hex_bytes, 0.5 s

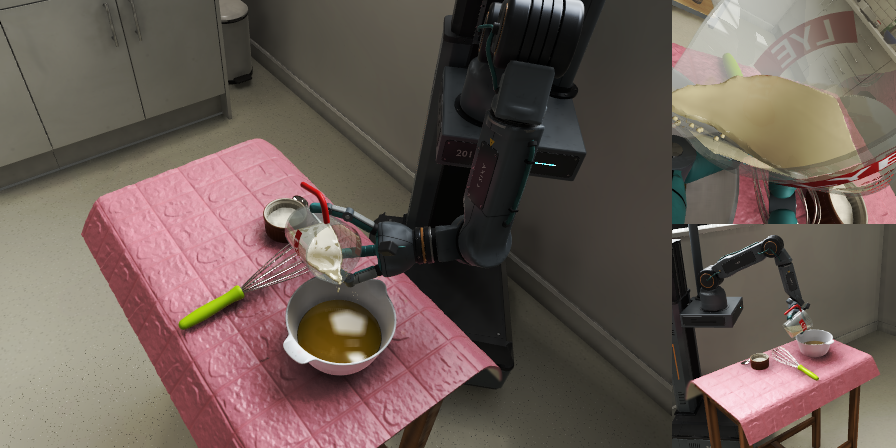R 13 695 600, -97 25 6, 1 -20 98, 65, tips 0 -20 146, 73 45 144, -13 6 146. Camera 829, 3 72 70, 100 -4 0

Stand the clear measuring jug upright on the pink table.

84583B803742912612A68800800800800800800800800800
